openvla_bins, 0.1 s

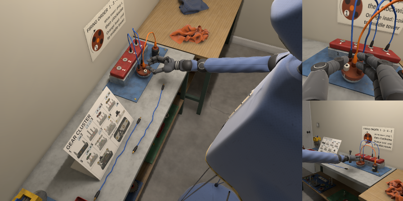R -9 -240 1727, -93 -7 36, 25 -84 49, 21, tips 0 -23 177, 15 21 178, -15 21 178. Base. Camera 2148, -1 -60 -80

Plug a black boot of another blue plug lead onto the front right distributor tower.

133 133 126 131 128 105 36 128 128 128 128 128 128 128 128 128 128 128 128
